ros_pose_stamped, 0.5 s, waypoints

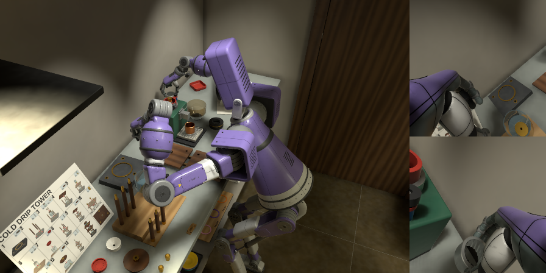R 663 -418 145, 0 0 -100, 88 47 0, 51, tips 15 13 124, 24 79 125, 6 78 126, -10 42 57. L 418 250 385, 0 0 -100, -99 15 0, 43, tips 15 -18 124, 24 -75 126, 6 -76 125, -10 -40 66. Base. Camera -230 1179 1313, 30 -71 -64, -92 -39 1
right_pose: {position: {x: 0.6629, y: -0.4180, z: 0.1448}, orientation: {x: 0.513, y: 0.859, z: -0.002, w: 0.001}}
right_gripper: {position: 0.0508}
right_thumb: {thumb_x: 0.0153, thumb_y: 0.0129, thumb_z: 0.1244}
right_index: {index_x: 0.0236, index_y: 0.0789, index_z: 0.1253}
right_middle: {middle_x: 0.0065, middle_y: 0.0785, middle_z: 0.1257}
right_ring: {ring_x: -0.0098, ring_y: 0.0420, ring_z: 0.0569}
left_pose: {position: {x: 0.4185, y: 0.2503, z: 0.3846}, orientation: {x: -0.652, y: 0.758, z: -0.002, w: 0.000}}
left_gripper: {position: 0.0427}
left_thumb: {thumb_x: 0.0146, thumb_y: -0.0177, thumb_z: 0.1240}
left_index: {index_x: 0.0236, index_y: -0.0751, index_z: 0.1256}
left_middle: {middle_x: 0.0061, middle_y: -0.0756, middle_z: 0.1251}
left_ring: {ring_x: -0.0099, ring_y: -0.0402, ring_z: 0.0662}
base: {forward: 0.0000, left: 0.0000, turn_left: 0.000}

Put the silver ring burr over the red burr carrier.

right_pose: {position: {x: 0.6474, y: -0.3883, z: 0.2583}, orientation: {x: 0.561, y: 0.828, z: 0.001, w: 0.000}}
right_gripper: {position: 0.0361}
right_thumb: {thumb_x: 0.0156, thumb_y: 0.0347, thumb_z: 0.1205}
right_index: {index_x: 0.0225, index_y: 0.0685, index_z: 0.1240}
right_middle: {middle_x: 0.0063, middle_y: 0.0673, middle_z: 0.1232}
right_ring: {ring_x: -0.0098, ring_y: 0.0419, ring_z: 0.0569}
left_pose: {position: {x: 0.4183, y: 0.2504, z: 0.3844}, orientation: {x: -0.652, y: 0.758, z: -0.002, w: 0.000}}
left_gripper: {position: 0.0421}
left_thumb: {thumb_x: 0.0147, thumb_y: -0.0186, thumb_z: 0.1240}
left_index: {index_x: 0.0236, index_y: -0.0745, index_z: 0.1256}
left_ring: {ring_x: -0.0099, ring_y: -0.0402, ring_z: 0.0663}
base: {forward: -0.0002, left: 0.0000, turn_left: -0.001}
